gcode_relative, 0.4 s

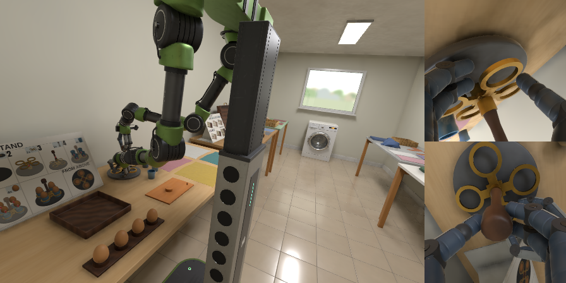R 600 -16 985, 0 0 -100, -98 18 0, 22, tips 0 -20 145, 12 19 146, -12 19 146. L 572 51 871, 59 -25 -77, 78 42 46, 46, tips 0 32 146, 12 -31 147, -12 -30 147. Base. Camera -336 763 1381, 42 -87 -26, -88 -46 11

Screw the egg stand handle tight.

T1 G91 G1 X0.4 Y0.4 Z0.9 A0.2 B0.0 C-23.5 S7.0
T2 G91 G1 X0.0 Y0.0 Z0.0 A0.0 B0.0 C0.0 S57.0
